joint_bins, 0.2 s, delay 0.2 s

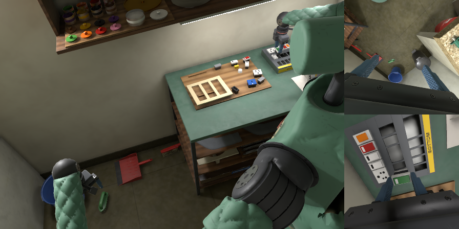R joints 15 86 -44 75 94 -61 -65, 539 -921 935, 0 0 -100, -78 62 0, 45. L joints 28 68 -30 113 72 -97 32, 648 499 1094, 0 0 -100, 0 100 0, 110. Torso joints 885. Base. Camera 16 539 2076, 49 -43 -76, -76 -64 -12

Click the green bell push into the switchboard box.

127 128 128 128 128 130 127 81 128 128 128 128 128 128 128 255 128 128 128 128
